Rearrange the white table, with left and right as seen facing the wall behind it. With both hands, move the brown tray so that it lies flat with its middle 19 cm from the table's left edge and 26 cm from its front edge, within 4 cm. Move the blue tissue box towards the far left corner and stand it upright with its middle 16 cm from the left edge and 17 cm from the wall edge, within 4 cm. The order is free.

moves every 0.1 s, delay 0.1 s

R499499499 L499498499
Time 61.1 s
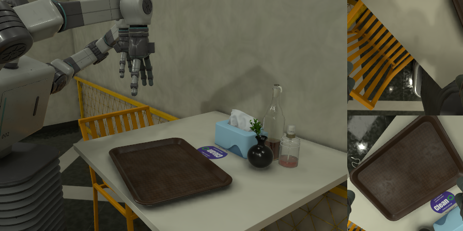C517 R471547480500600500519500598126t500425646i512574647m488574647e404503412 L447550576500600500482500402126t500575645i512426647m488426647e396534643

L508501496499502498500
L523505490498505496500e513498494
R498498499 L536508485497508494500e520499491
L543510482495510493500
L547511480495511492500
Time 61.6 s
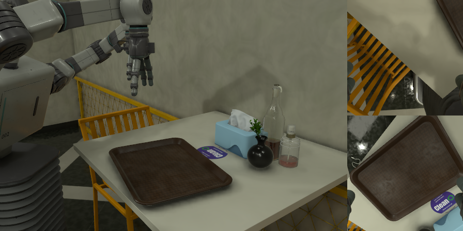C517 R471547480500600500519500598126t500425646i512574647m488574647e404503412 L459553571506600496473498404126t500575645i512426647m488426647e400533640

L548510480495511492500
L548510481495510492500
L548511481494510491500e520495486
R499499499 L548511481494511491500e520495485
L548510481495511491500
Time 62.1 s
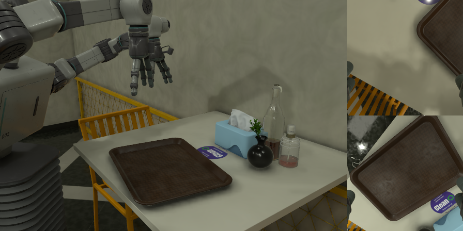C517 R471547480500600500519500598126t500425646i512574647m488574647e404503412 L485560560517597484454493412126t500575645i512426647m488426647e411531634

L548511481495510491500
L548511480495510491500
L548511481495511491500
L548510481495511491500e525504477
L548510481494510492500e526504474
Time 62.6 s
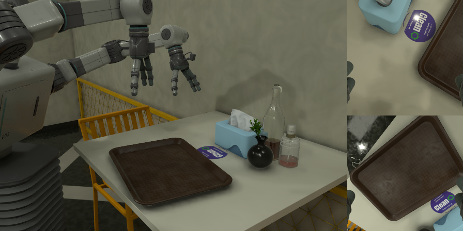C517 R471547480500600500519500598126t500425646i512574647m488574647e404503412 L512567549525592471436493423126t500575645i512426647m488426647e422531624

L549511481494510492500
L548511481495510491500
L548512481495511491500
L547510481495510491500
L545509482495509492500
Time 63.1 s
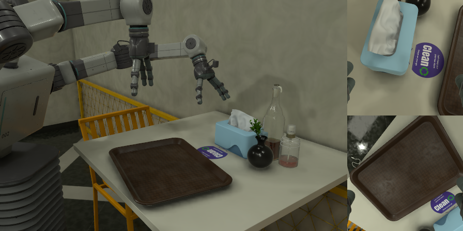C517 R471547480500600500519500598126t500425646i512574647m488574647e404502412 L538573538530585456421496438126t500575645i512426647m488426647e436536609

L537507485496508493500
L530505488496507494500
L518502493498504496500
L506500496
hold
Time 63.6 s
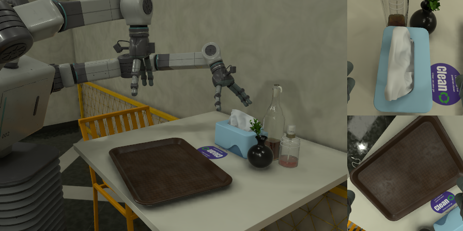C517 R471547480500600500519500598126t500425646i512574647m488574647e403502412 L555578532531579448414499448126t500575645i512426647m488426647e446544590

hold
hold
L498498499
hold
L496496498
